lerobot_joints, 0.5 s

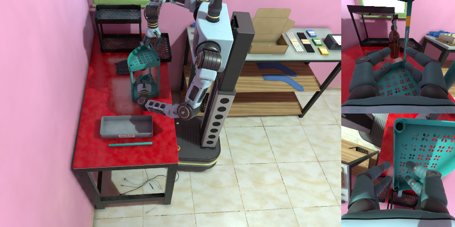R joints 84 41 -78 126 93 -95 58, 350 -84 324, -3 7 -100, 90 44 1, 30, tips 19 -23 131, 19 23 131, -19 23 131, -19 -23 131. L joints 10 22 -40 74 129 -58 -24, 399 -26 127, 8 -100 -1, -100 -8 1, 29, tips 19 23 131, 19 -22 131, -19 -23 131, -19 23 131. Torso joints 764. Base. Camera 269 1124 1266, -3 -61 -79, -100 -3 6
{"right_j1.pos": 84.5, "right_j2.pos": 41.3, "right_j3.pos": -78.2, "right_j4.pos": 125.8, "right_j5.pos": 93.1, "right_j6.pos": -94.9, "right_j7.pos": 58.2, "right_grip.pos": 27, "right_thumb_x.pos": 18.8, "right_thumb_y.pos": -23.0, "right_thumb_z.pos": 131.2, "right_index_x.pos": 18.6, "right_index_y.pos": 23.0, "right_index_z.pos": 130.9, "right_middle_x.pos": -18.6, "right_middle_y.pos": 23.0, "right_middle_z.pos": 131.1, "right_ring_x.pos": -18.6, "right_ring_y.pos": -23.0, "right_ring_z.pos": 131.1, "left_j1.pos": 10.1, "left_j2.pos": 22.4, "left_j3.pos": -40.4, "left_j4.pos": 74.4, "left_j5.pos": 128.6, "left_j6.pos": -57.6, "left_j7.pos": -23.6, "left_grip.pos": 26, "left_thumb_x.pos": 18.9, "left_thumb_y.pos": 22.9, "left_thumb_z.pos": 131.2, "left_index_x.pos": 18.6, "left_index_y.pos": -22.5, "left_index_z.pos": 131.1, "left_middle_x.pos": -18.6, "left_middle_y.pos": -22.6, "left_middle_z.pos": 130.8, "left_ring_x.pos": -18.6, "left_ring_y.pos": 22.6, "left_ring_z.pos": 131.2, "t1.pos": 763.6, "forward.pos": 0.0, "left.pos": 0.0, "turn_left.pos": 0.0}

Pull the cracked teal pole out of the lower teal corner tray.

{"right_j1.pos": 83.2, "right_j2.pos": 48.2, "right_j3.pos": -77.1, "right_j4.pos": 124.7, "right_j5.pos": 93.2, "right_j6.pos": -95.8, "right_j7.pos": 26.8, "right_grip.pos": 27, "right_thumb_x.pos": 18.5, "right_thumb_y.pos": -23.6, "right_thumb_z.pos": 131.6, "right_index_x.pos": 18.6, "right_index_y.pos": 23.2, "right_index_z.pos": 131.4, "right_middle_x.pos": -18.6, "right_middle_y.pos": 22.9, "right_middle_z.pos": 131.2, "right_ring_x.pos": -18.6, "right_ring_y.pos": -22.9, "right_ring_z.pos": 131.0, "left_j1.pos": 16.1, "left_j2.pos": 15.3, "left_j3.pos": -48.8, "left_j4.pos": 71.7, "left_j5.pos": 123.9, "left_j6.pos": -54.3, "left_j7.pos": -19.5, "left_grip.pos": 27, "left_thumb_x.pos": 18.9, "left_thumb_y.pos": 22.8, "left_thumb_z.pos": 130.5, "left_index_x.pos": 18.6, "left_index_y.pos": -22.8, "left_index_z.pos": 131.1, "left_middle_x.pos": -18.6, "left_middle_y.pos": -22.9, "left_middle_z.pos": 130.9, "left_ring_x.pos": -18.6, "left_ring_y.pos": 23.2, "left_ring_z.pos": 130.7, "t1.pos": 761.7, "forward.pos": -0.1, "left.pos": 0.1, "turn_left.pos": 0.0}
